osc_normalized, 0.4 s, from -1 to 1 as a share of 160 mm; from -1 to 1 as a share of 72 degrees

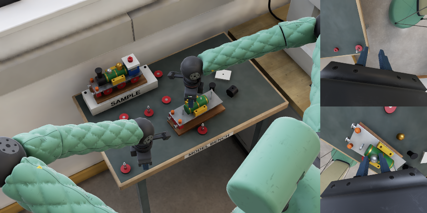R 654 -323 129, 0 0 -100, 63 -78 0, 29. L 555 11 172, 1 0 -100, -82 58 -1, 31. Base. Camera -73 438 1552, 45 -37 -81, -67 -74 -4

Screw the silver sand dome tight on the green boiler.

[0.000, 0.000, 0.000, 0.001, 0.000, 0.636, 0.47, 0.000, 0.000, 0.000, 0.000, 0.000, 0.000, 0.44, 0.000, 0.000, 0.000]
